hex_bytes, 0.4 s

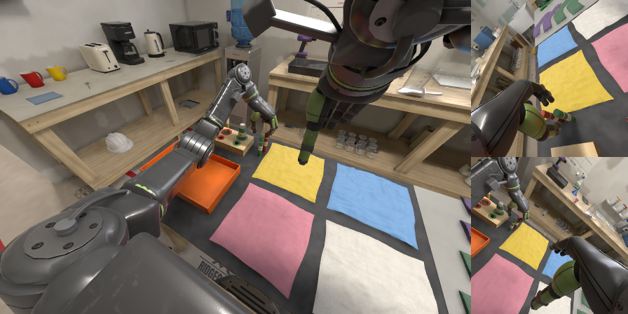R 138 177 227, 0 100 0, 49 0 87, 96, tips 15 -12 123, 21 106 124, 4 106 125, -13 107 122, -28 104 102. L 107 380 527, -1 100 0, -96 -1 29, 42, tips 15 -18 125, 24 -75 125, 6 -75 125, -10 -40 66, -22 -39 59. Base. Head 30 45. Camera 520, 0 71 71, 100 0 0

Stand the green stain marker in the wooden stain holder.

8008008008008008000008008008008008008008008008008008008008008008007FA7F8838800800800903800800800800800800800800800800800800800800800800800800800800
